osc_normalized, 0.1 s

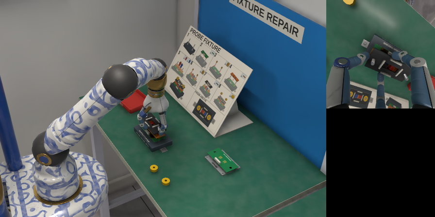R 457 134 77, -1 1 -100, -15 99 1, 61, tips 0 -37 147, 33 19 147, -35 20 147. Base. Camera -8 -1093 1131, 30 75 -60, 93 -37 0

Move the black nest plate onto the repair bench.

[0.000, 0.000, 0.000, 0.000, 0.000, 0.000, 0.38, 0.000, 0.026, -0.005, -0.028, -0.019, -0.005, 0.032, -0.018, -0.006, 0.000, 0.000, 0.000]
